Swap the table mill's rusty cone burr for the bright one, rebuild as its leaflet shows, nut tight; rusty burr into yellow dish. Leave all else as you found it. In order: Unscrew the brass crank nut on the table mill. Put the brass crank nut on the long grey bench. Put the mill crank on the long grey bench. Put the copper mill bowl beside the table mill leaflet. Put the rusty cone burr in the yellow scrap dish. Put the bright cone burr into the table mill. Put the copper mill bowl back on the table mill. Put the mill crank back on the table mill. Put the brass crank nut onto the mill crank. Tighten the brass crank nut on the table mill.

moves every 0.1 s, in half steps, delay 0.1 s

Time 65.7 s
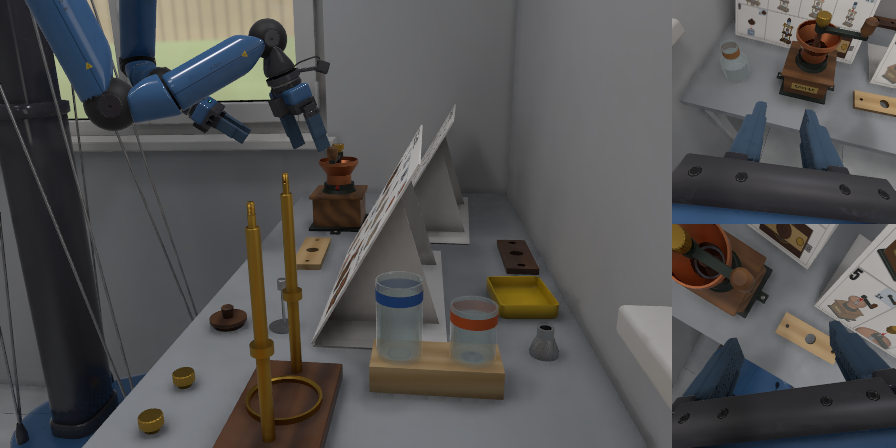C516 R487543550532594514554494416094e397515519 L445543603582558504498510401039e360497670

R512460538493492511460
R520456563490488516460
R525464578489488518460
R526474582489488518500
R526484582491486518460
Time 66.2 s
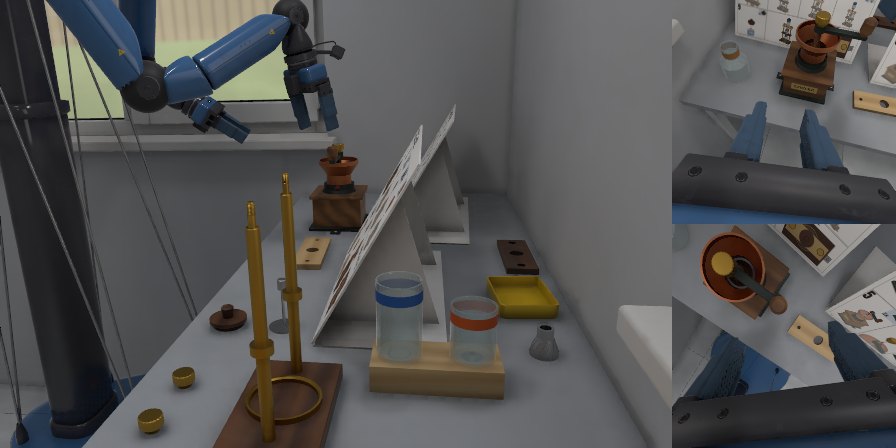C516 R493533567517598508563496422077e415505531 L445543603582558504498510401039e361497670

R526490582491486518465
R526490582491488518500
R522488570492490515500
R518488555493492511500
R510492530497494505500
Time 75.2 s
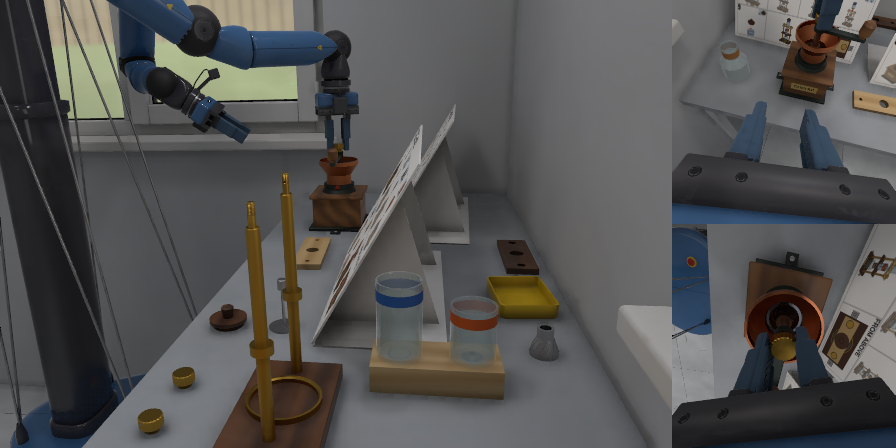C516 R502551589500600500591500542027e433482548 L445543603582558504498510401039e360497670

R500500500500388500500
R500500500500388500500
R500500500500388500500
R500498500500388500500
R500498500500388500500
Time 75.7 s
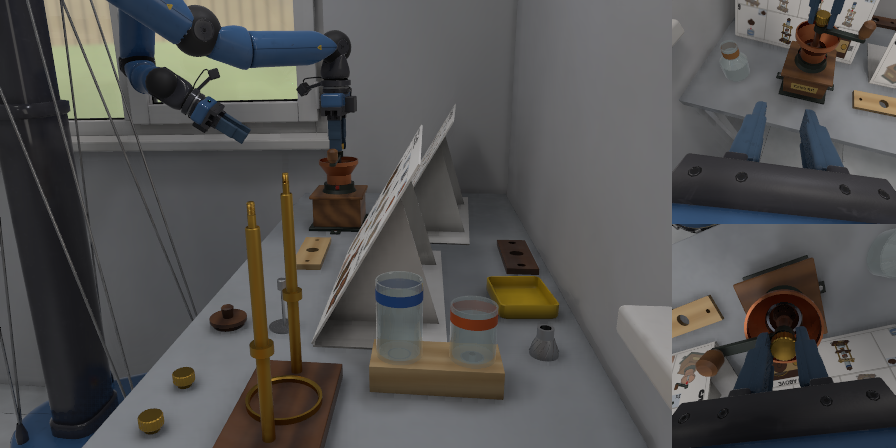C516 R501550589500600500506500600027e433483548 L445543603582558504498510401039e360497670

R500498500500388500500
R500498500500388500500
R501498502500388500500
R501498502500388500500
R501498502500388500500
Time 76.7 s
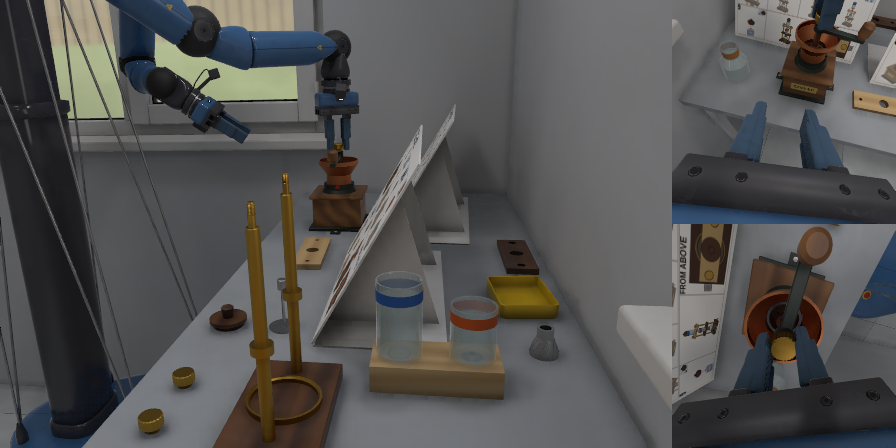C516 R502550589500600500413500450027e433483548 L445543603582558504498510401039e360497670

R498498501501388502500
R498498501500388500500
R498498501500390500510
R498498501500388500508
R498498501500396500500
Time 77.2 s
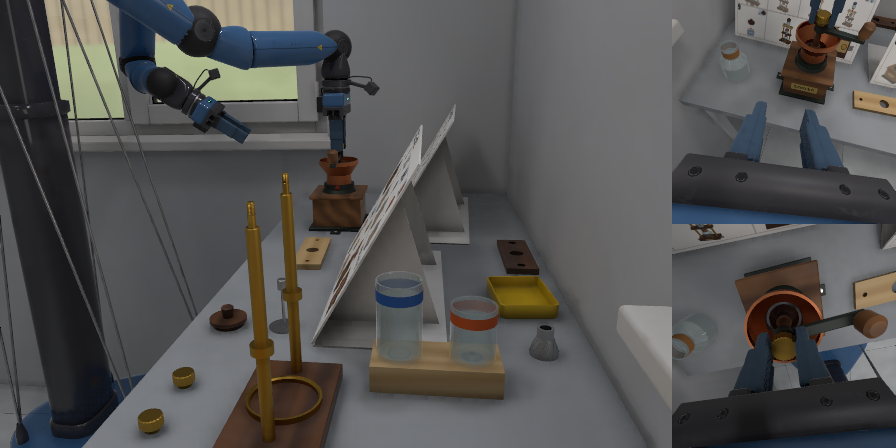C516 R502550589500600500502500400027e433483548 L445543603582558504498510401039e360497670

R498498501500436500500
R498498501500478500500
hold
hold
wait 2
R500500500500548500500
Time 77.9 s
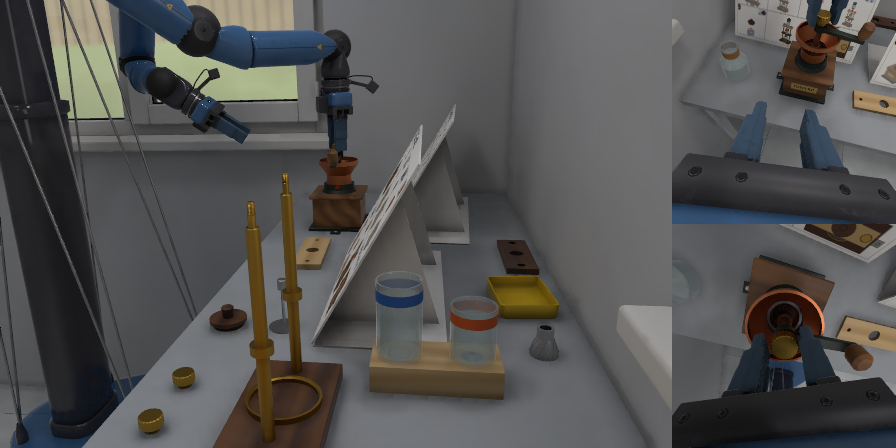C516 R502550589500600500530500405035e433483548 L445543603582558504498510401039e360497670

R500500500500596500500
R500500500500610500500
R500500500500612500500
R500498500500612500500
R500498500500612500500
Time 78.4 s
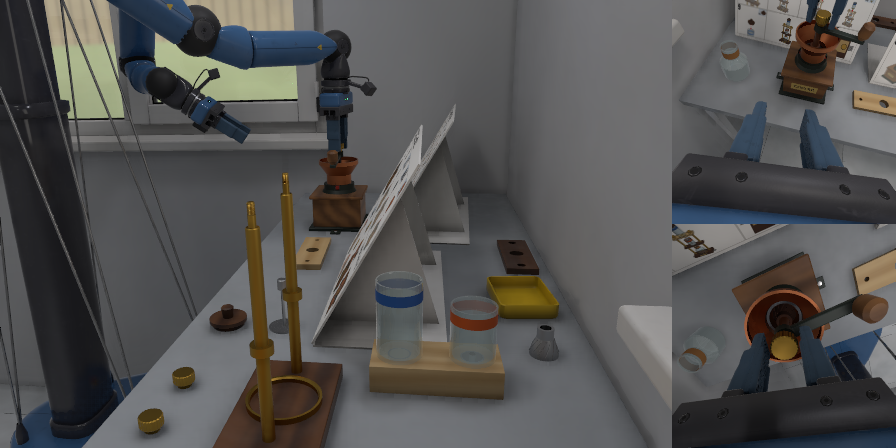C516 R502550589500600500444500417035e433483548 L445543603582558504498510401039e360497670

R499500498500612500500
R499500498500612500500
R500500500500610500500
R498500501500610500500
R498498501500612500500
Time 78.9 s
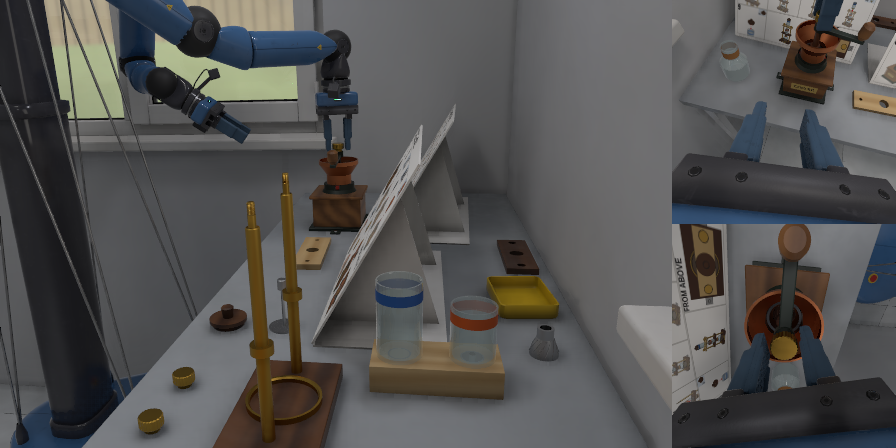C516 R502550589500600500400500509035e433483548 L445543603582558504498510401039e360497670

R500500500500612500500
R500500500500612500500
R500498500501612502500
R500498500500612500500
R500500500500610500500
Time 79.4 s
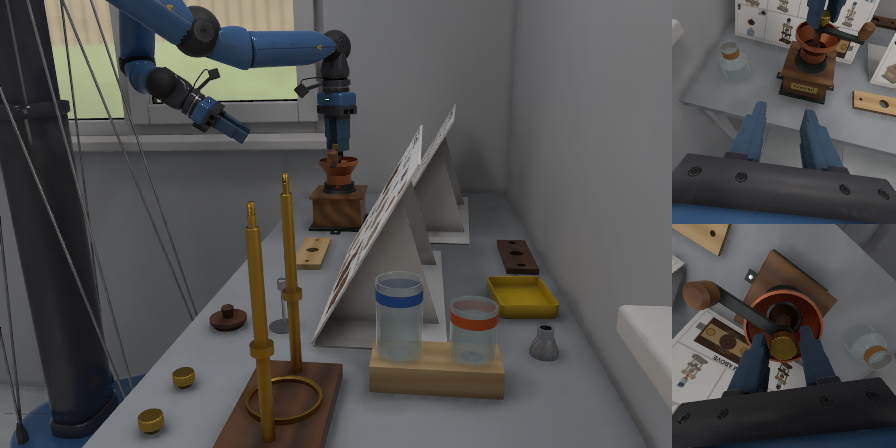C516 R502550589500600500461500592035e433483548 L445543603582558504498510401039e360497670

R500500500500610500500
R500498500500612500500
R500500500500612500500
R500500500500612500500
R500498500500612500500
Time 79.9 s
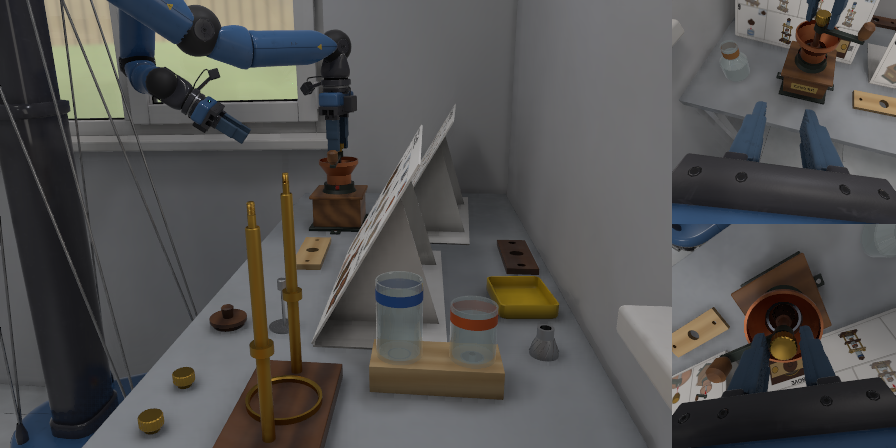C516 R502550589500600500562500579035e433482548 L445543603582558504498510401039e360497670

R499500498500612500500
R499500498500612500500
R500500500499612498465
R500498500499612498500
R498500501500596500500
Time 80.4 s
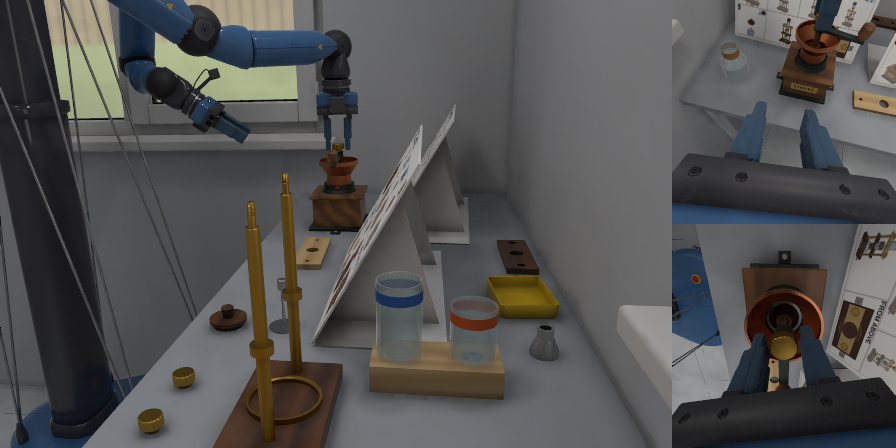C516 R502550589500600500599500483035e433483548 L445543603582558504498510401039e360497670

R500500500500516500500
R500498500500430500500
R500498500500394500500
R500498500500388500500
R500498500500388500500
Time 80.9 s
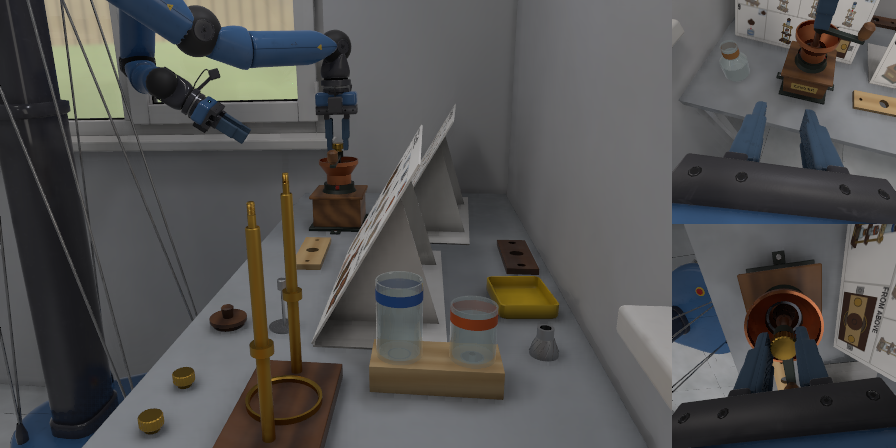C516 R502550589500600500599500512027e433483548 L445543603582558504498510401039e360497670

R500498500500388500500
R500498500500390500500
R500498500500390500500
R500498500500388500500
R500498500500388500500
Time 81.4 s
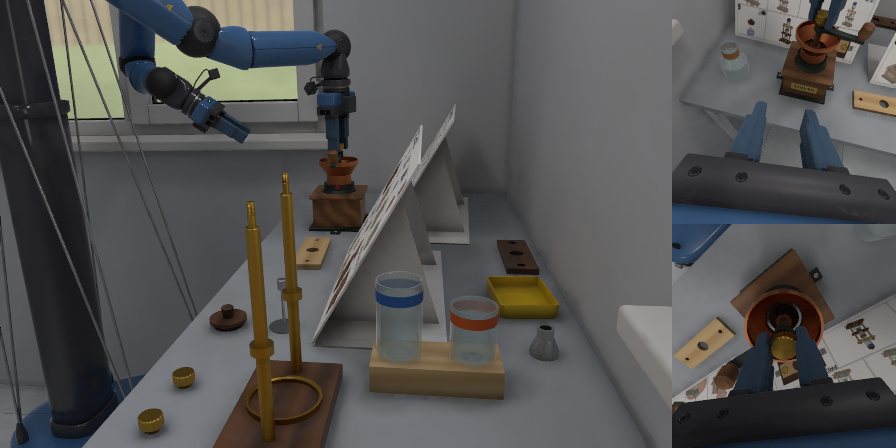C516 R502550589500600500538500593027e433483548 L445543603582558504498510401039e360497670

R500498500500388500500
R500498500500388500500
R500498500500388500500
R500498500500388500500
R500498500500388500500
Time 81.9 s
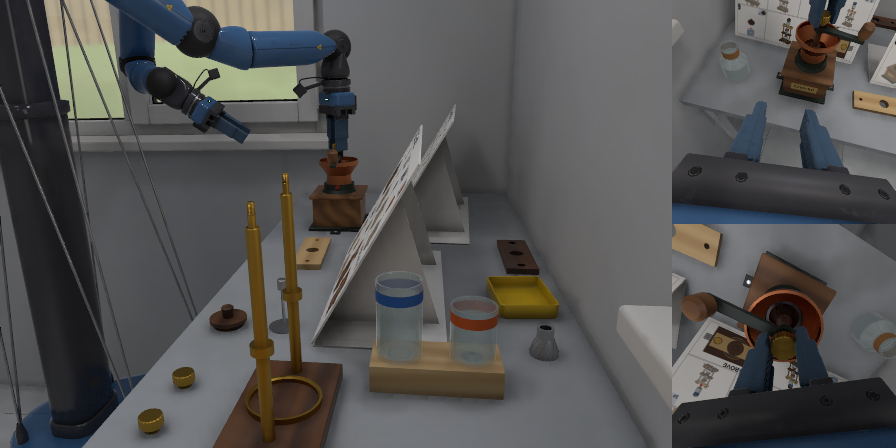C516 R502550589500600500436500577027e433483548 L445543603582558504498510401039e360497670

R500498500500388500500
R500498500500388500500
R500498500500388500500
R500498500500388500500
R500498500500388500500
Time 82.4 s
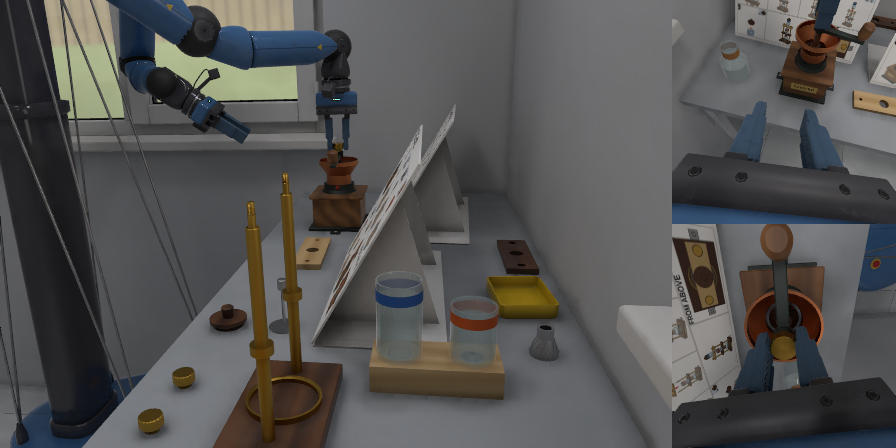C516 R502550589500600500402500481027e433483548 L445543603582558504498510401039e360497670

R498498501500388500500
R498498501500388500500
R498498501500388500500
R500498500500388500510
R500498500500388500508
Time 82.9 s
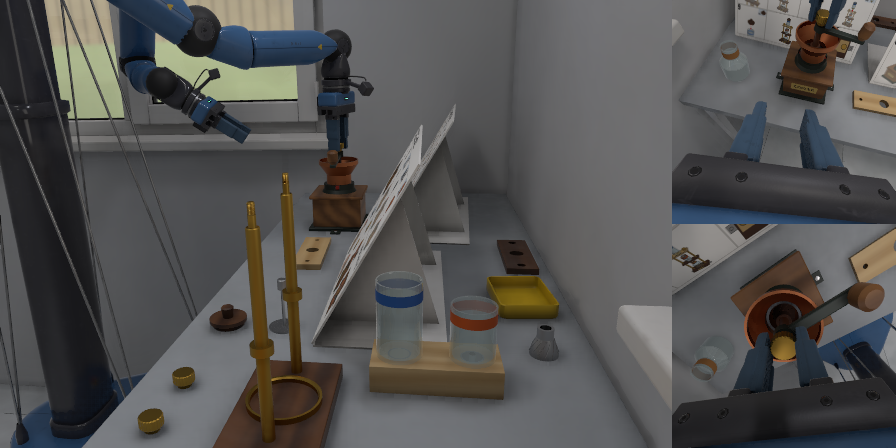C516 R502550589500600500470500405027e433482548 L445543603582558504498510401039e360497670

R500498500500404500500
R500498500500484500500
R498500501500568500500
R498500501500604500500
R500500500500612500500
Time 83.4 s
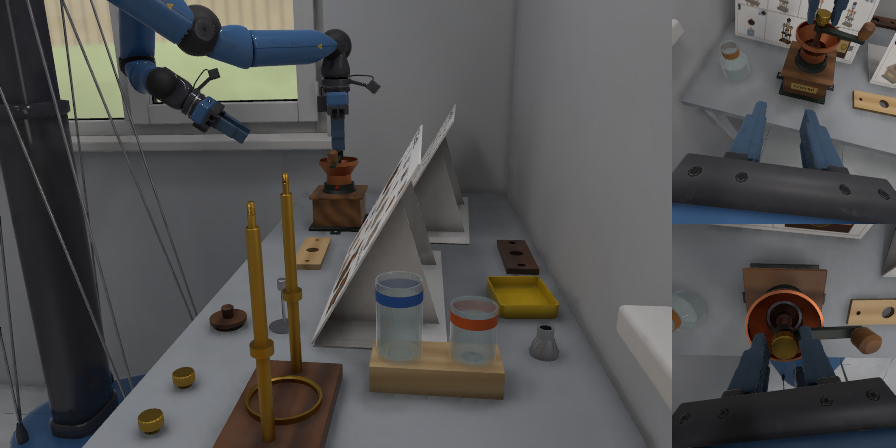C516 R502550589500600500485500401035e433482548 L445543603582558504498510401039e360497670

R499500498500612500500
R499500498500612500500
R500500500500612500500
R500498500500612500500
R500498500500612500500
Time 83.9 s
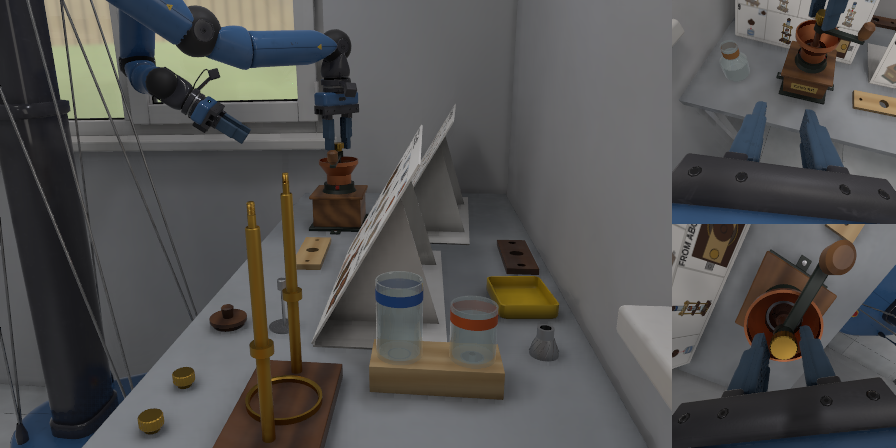C516 R502550589500600500406500467035e433483548 L445543603582558504498510401039e360497670

R500500500500612500500
R500500500500612500500
R500500500500612500500
R500500500500610500500
R498500501500610500500
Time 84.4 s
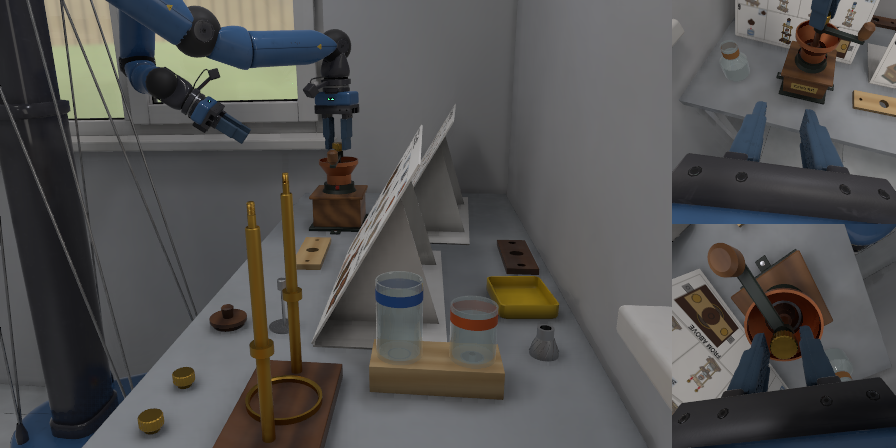C516 R502550589500600500426500567035e433483548 L445543603582558504498510401039e360497670

R498498501500612500500
R499498498500612500500
R500500500500612500500
R500500500500612500500
R500500500502612499500
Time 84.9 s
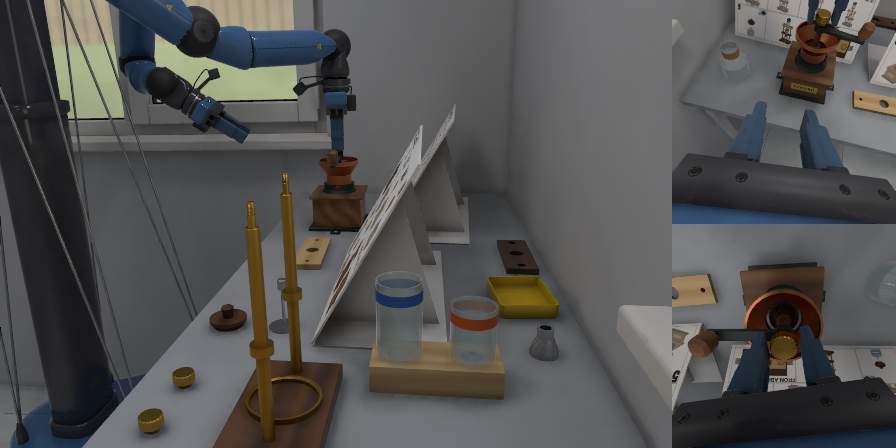C516 R502550589500600500523500597035e433483548 L445543603582558504498510401039e360497670

R500498500502612499500
R499500498500612500500
R500500500500610500500
R500500500500610500500
R500498500500612500465
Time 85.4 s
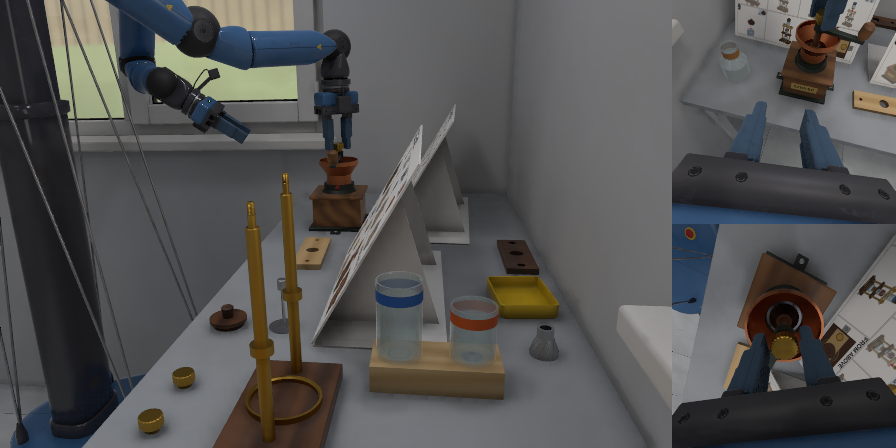C516 R502550589500600500597500526035e433483548 L445543603582558504498510401039e360497670

R500498500500612500500
R500500500500604500500
R500500500500564500500
R500500500500522500500
hold
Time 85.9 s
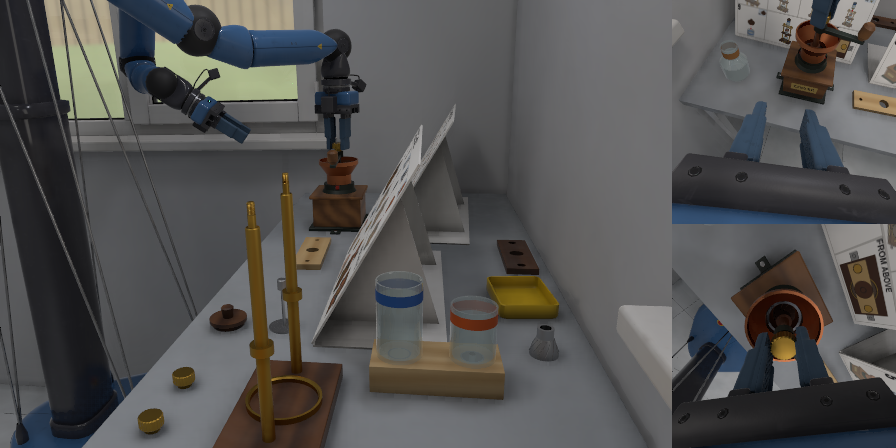C516 R502550589500600500585500447027e433482548 L445543603582558504498510401039e360497670

hold
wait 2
R500500500500452500500
R500500500500404500500
R500500500500390500500
R500500500500390500500
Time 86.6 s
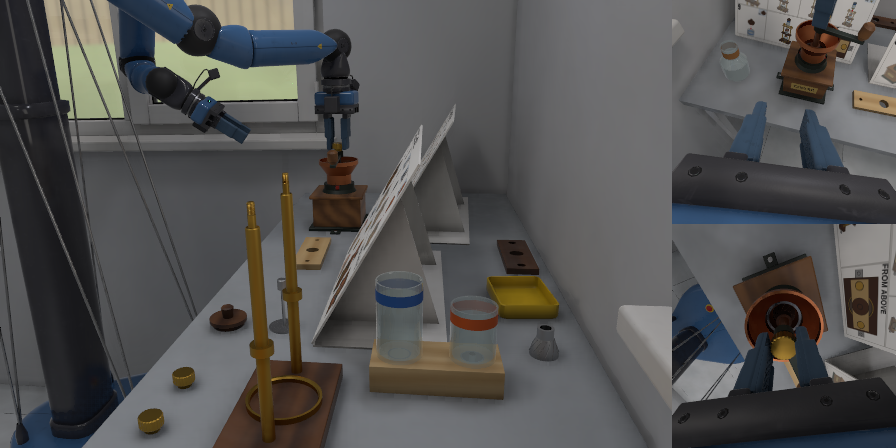C516 R502550589500600500600500490027e433482548 L445543603582558504498510401039e360497670

R500500500500388500500
R500500500500388500500
R500500500500388500500
R500500500500388500500
R500500500500388500500
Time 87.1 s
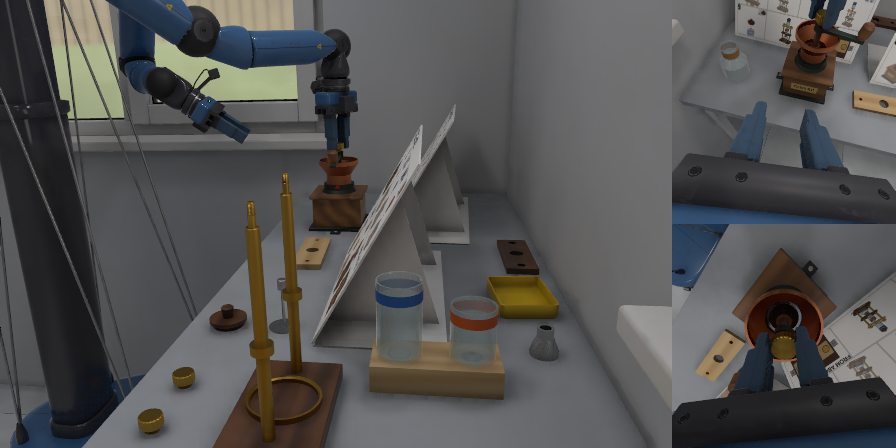C516 R502550589500600500556500583027e433483548 L445543603582558504498510401039e360497670

R500500500500388500500
R500500500500388500500
R500500500500388500500
R500500500500388500500
R500500500500388500500
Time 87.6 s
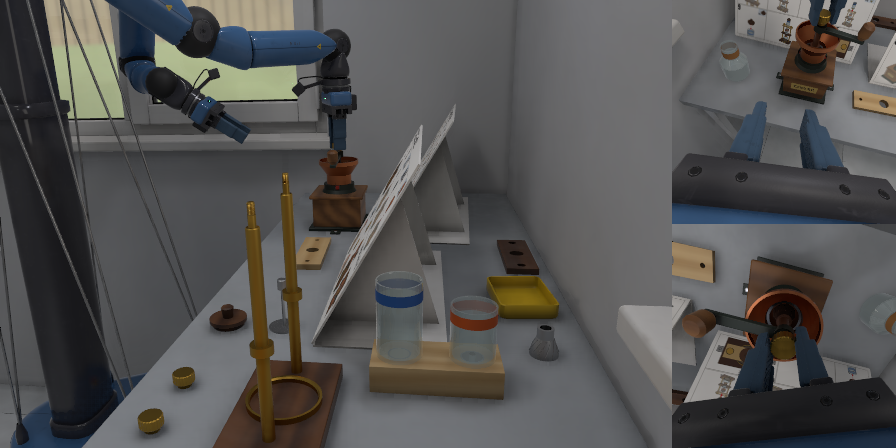C516 R502550589500600500454500589027e433483548 L445543603582558504498510401039e360497670

R501500502500388500500
R501500502500388500500
R501500502500388500500
R501500502500390500500
R501500502500388500500
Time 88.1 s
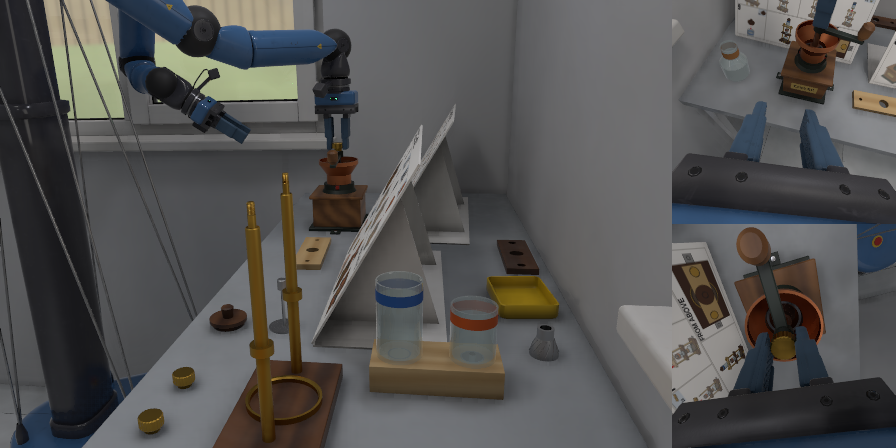C516 R502550589500600500400500502027e433483548 L445543603582558504498510401039e360497670

R498500501500388500500
R498500501500388500500
R498500501500388500500
R498500501500388500500
R498498501500388500510
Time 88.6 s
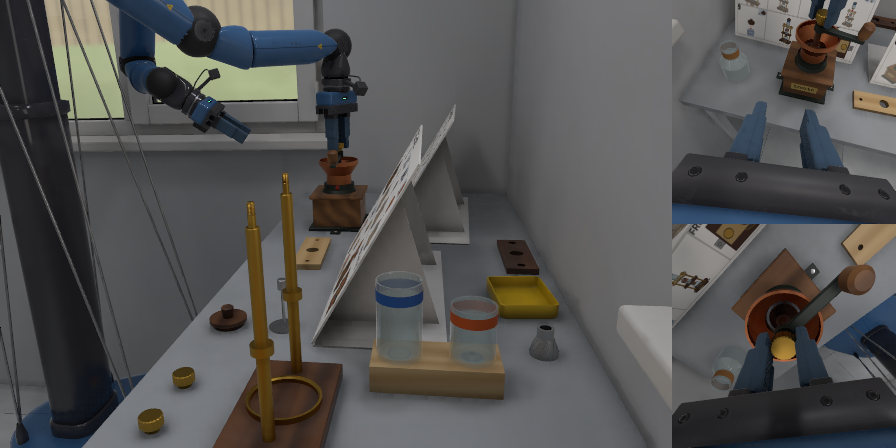C516 R502550589500600500450500413027e433483548 L445543603582558504498510401039e360497670

R498498501500388500508
R498498501500404500500
R498498501500484500500
R500500500500568500500
R500500500500606500500
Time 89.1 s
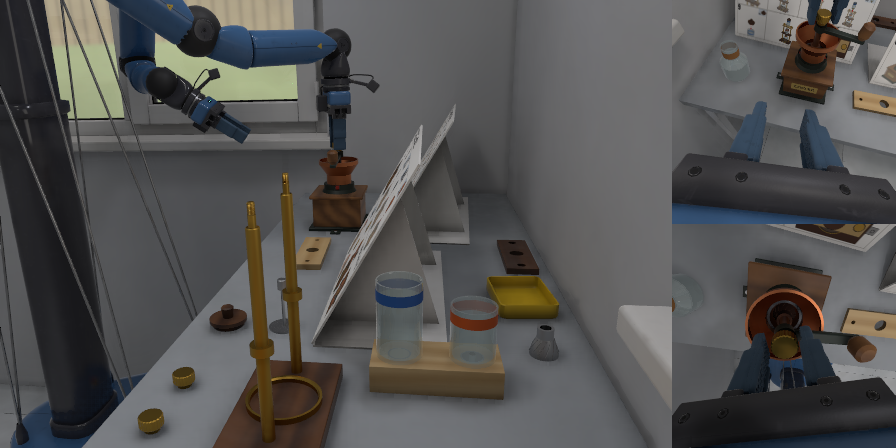C516 R501550589500600500505500400035e433483548 L445543603582558504498510401039e360497670

R502500499500612500500
R500500500500612500500
R500498500500612500500
R500498500500612500500
R499500498500612500500
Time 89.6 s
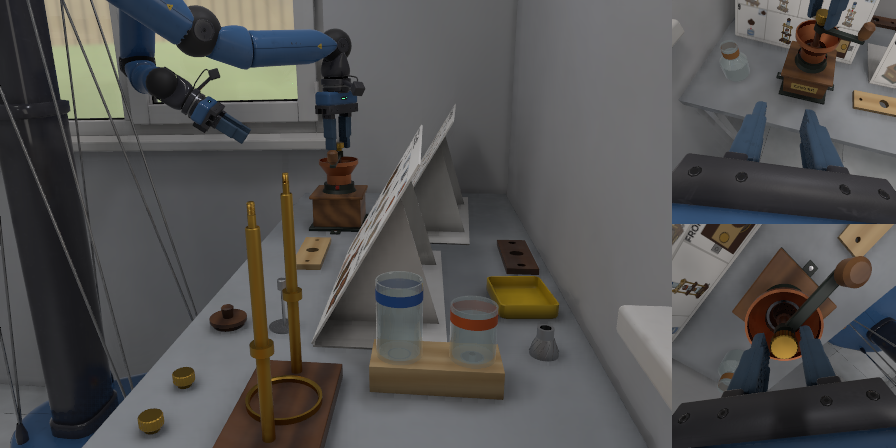C516 R502550589500600500415500447035e433483548 L445543603582558504498510401039e360497670

R499500498500612500500
R500500500500612500500
R500500500500610500500
R498500501500612500500
R498500501500612500500
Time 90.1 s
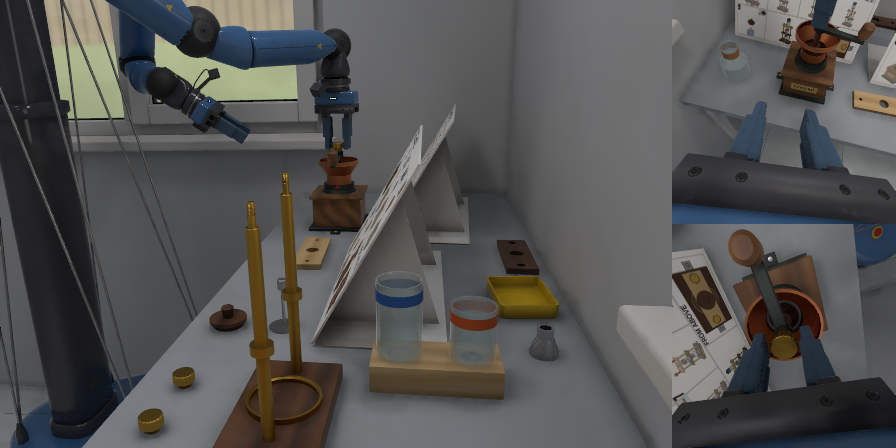C516 R502550589500600500413500550035e433483548 L445543603582558504498510401039e360497670

R500500500501610502500
R500500500501612502500
R500498500500612500500
R500498500500612500500
R499500498500612500500
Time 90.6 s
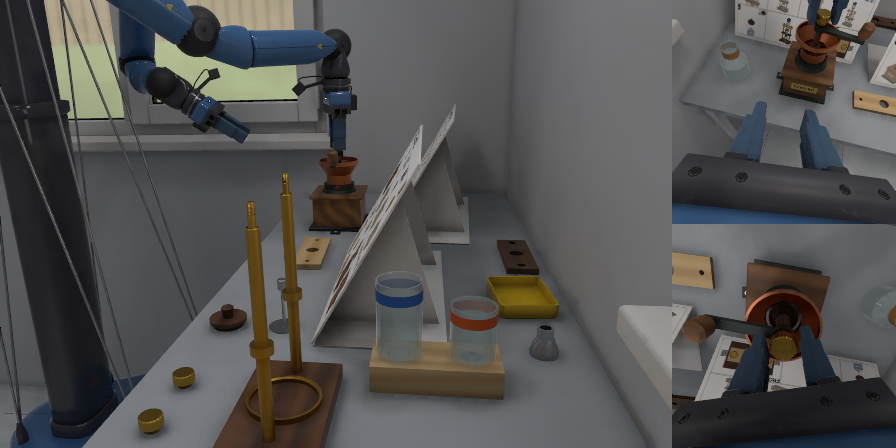C516 R502550589500600500502500600035e433483548 L445543603582558504498510401039e360497670

R499500498500612500500
R500500500500610500500
R500500500500612500500
R500498500500612500500
R500498500500612500500
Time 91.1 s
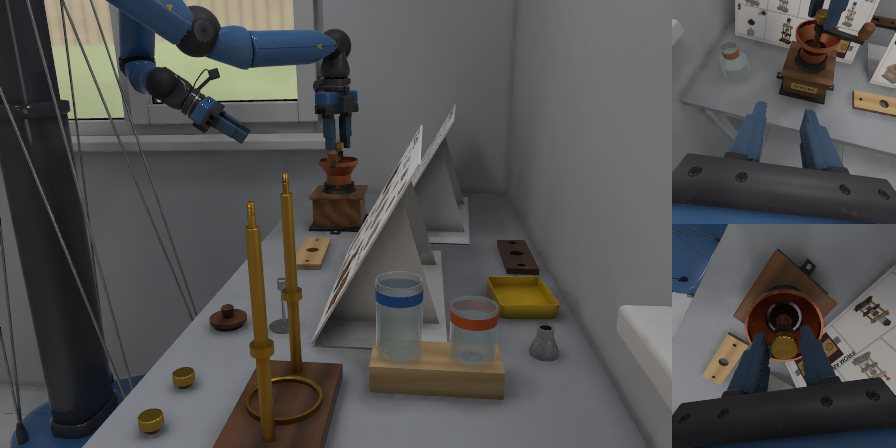C516 R502550589500600500589500546035e433483548 L445543603582558504498510401039e360497670

R500500500500610500465
R500500500500610500500
R500498500500596500500
R500498500500516500500
R500500500500432500500
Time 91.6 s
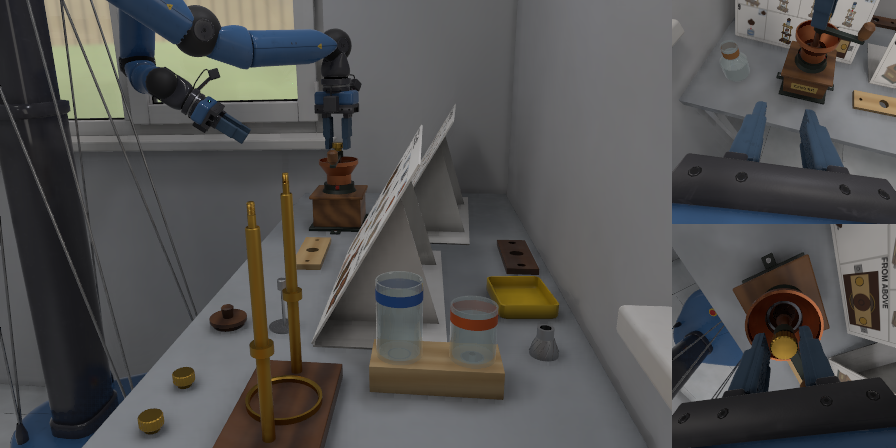C516 R502550589500600500590500457028e433483548 L445543603582558504498510401039e360497670

R500500500500396500500
R500500500500388500500
R500500500500388500500
R500500500500388500500
R500500500500388500500
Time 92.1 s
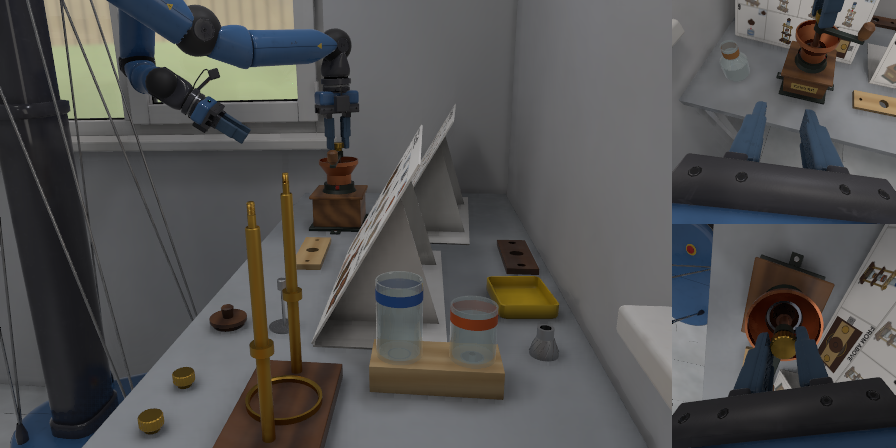C516 R502550589500600500585500552027e433482548 L445543603582558504498510401039e360497670

R500500500500388500500
R500500500500390500500
R500500500500388500500
R500498500500388500500
R500498500500388500500
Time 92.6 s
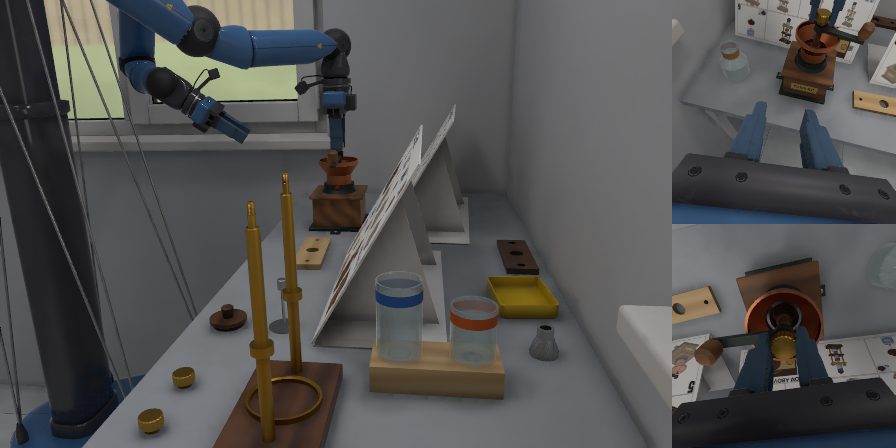C516 R502550589500600500495500600027e433483548 L445543603582558504498510401039e360497670

R500498500500388500500
R500498500500388500500
R500498500500388500500
R500498500500390500500
R500498500500388500500
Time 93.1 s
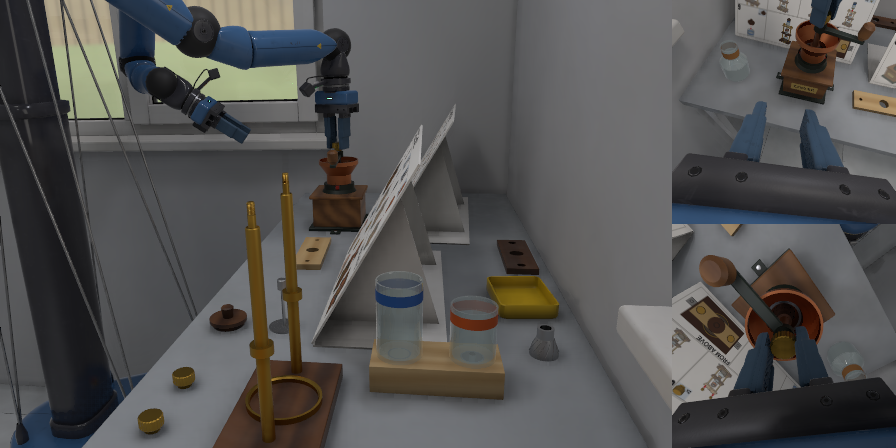C516 R502549589500600500410500543027e433483548 L445543603582558504498510401039e360497670

R500498500500388500500
R498498501500388500500
R498498501500388500500
R500498500500388500500
R500500500500388500500
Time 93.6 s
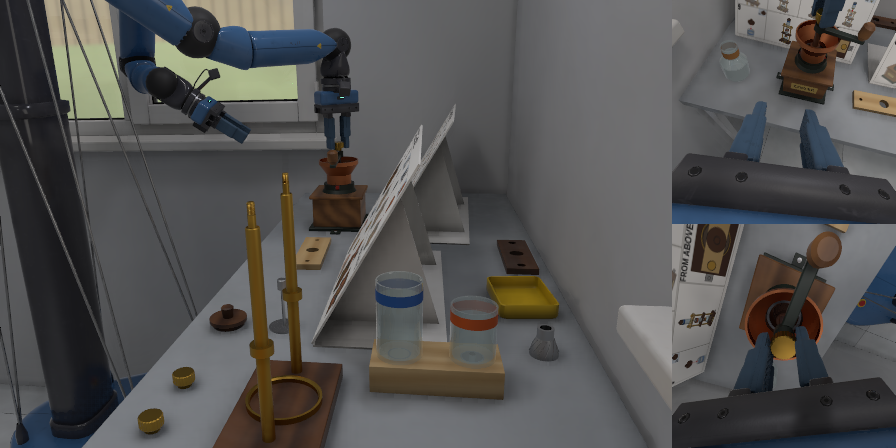C516 R502549589500600500419500441027e433483548 L445543603582558504498510401039e360497670

R500500500500388500500
R500500500500388500500
R500498500500388500500
R500498500500398500500
R500494500500436500500
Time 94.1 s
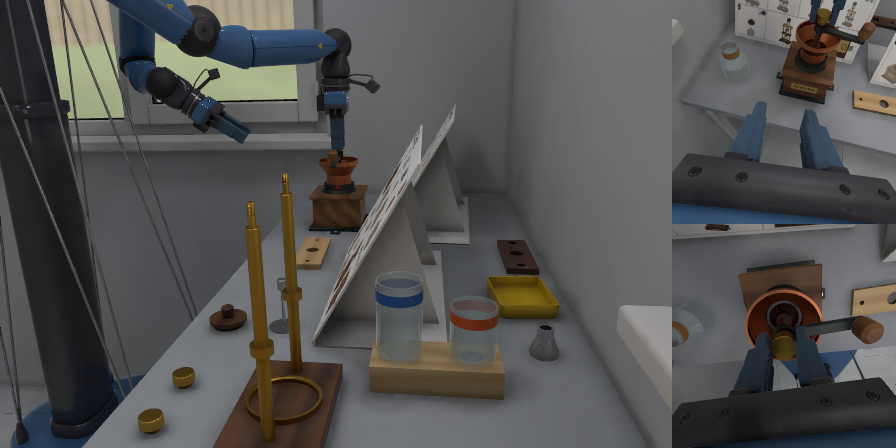C516 R502549589500600500512500401027e433483548 L445543603582558504498510401039e360497670

R498492501500478500500
hold
hold
R500498500
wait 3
R499482498
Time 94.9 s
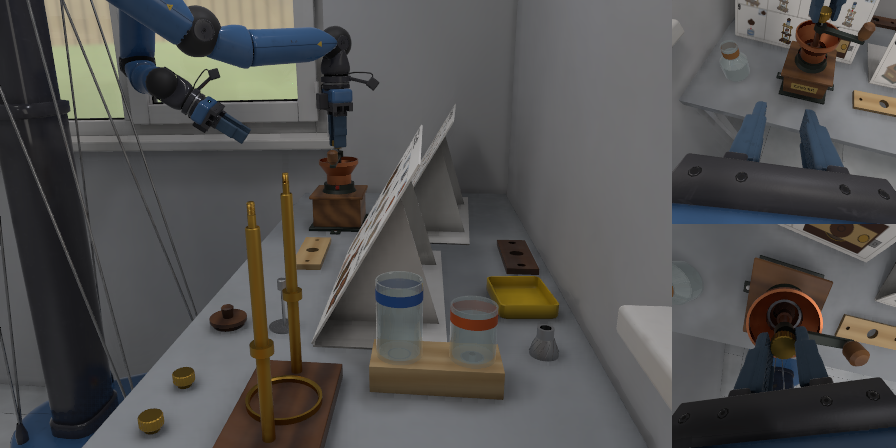C516 R502548589500600500530500405027e433483548 L445543603582558504498510401039e360497670

R497464497
R488462487500504500500
R476470472500506500500
R458484448500510500500
R444502430499512503500
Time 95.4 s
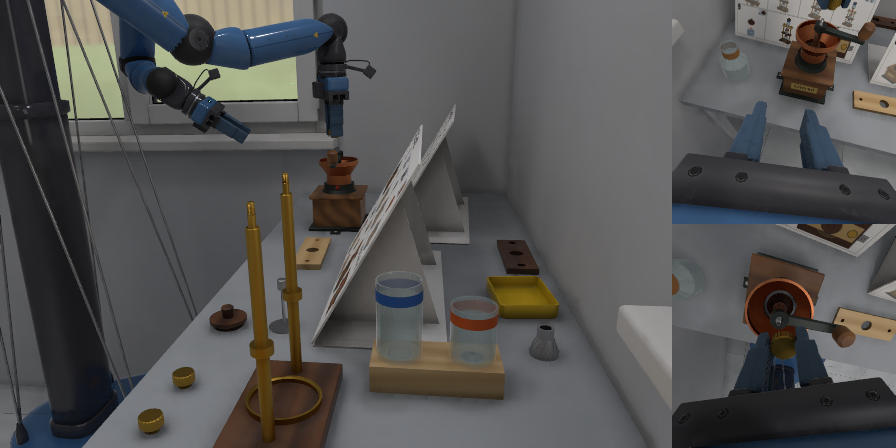C516 R498540584501600500527500404027e427492543 L445543603582558504498510401039e360497670

R438520419499514503500
R440530416500514500500 L503498497
R442540418500514500500 L523498480501502502500
R447546418499516503500 L549496461500502506500
R451552419499516503500 L568494449500502506500
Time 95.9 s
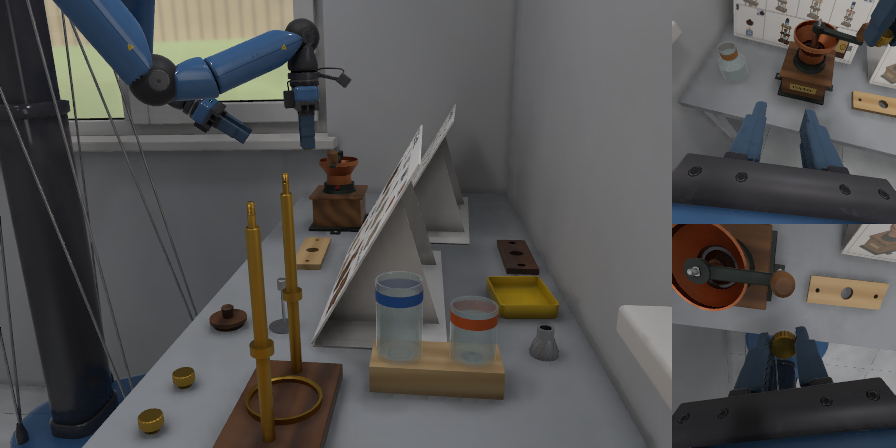C516 R482548562500600500513500401027e409509528 L449543600581559504497511401039e357502661

R455556420500514500500 L578492442500504506500
R462562422500514500500 L580492441501506508500
R467568424498514501500 L580492441501504508500
R471576429498514501500 L580492441501504508500
R476580436500514500500 L578492442501504508500
